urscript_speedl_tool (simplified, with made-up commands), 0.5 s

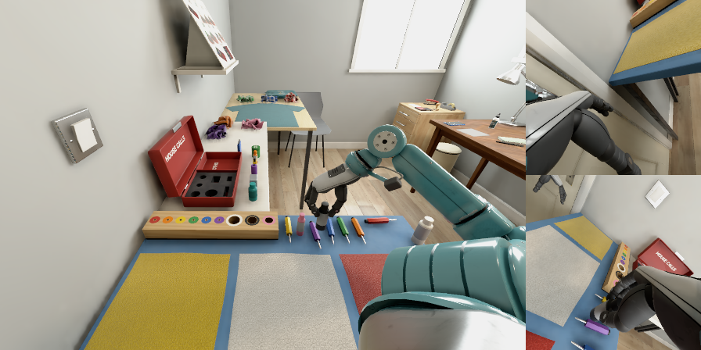R 157 380 428, 1 100 0, -98 1 17, 19, tips 16 29 124, 21 63 125, 4 64 126. L -261 508 -10, 0 100 0, 77 0 -64, 96, tips 15 12 123, 21 -106 124, 4 -106 125. Base. Head -50 32. Camera 1357, 0 53 85, 100 0 0

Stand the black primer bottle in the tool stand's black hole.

right: speedl(in_tool([-0.010, 0.203, -0.001, 0.00, 0.00, 0.00]), a=5)
right: rq_move(243)
right: set_thumb([0.000, 0.000, 0.000])
right: set_index([0.000, 0.000, 0.000])
right: set_middle([0.000, 0.000, 0.000])
left: speedl(in_tool([0.000, 0.000, 0.000, 0.00, 0.00, 0.00]), a=5)
left: rq_move(0)
left: set_thumb([0.000, 0.000, 0.000])
left: set_index([0.000, 0.000, 0.000])
left: set_middle([0.000, 0.000, 0.000])
set_base([0.000, 0.000, 0.000])
set_head([0.00, 0.00])
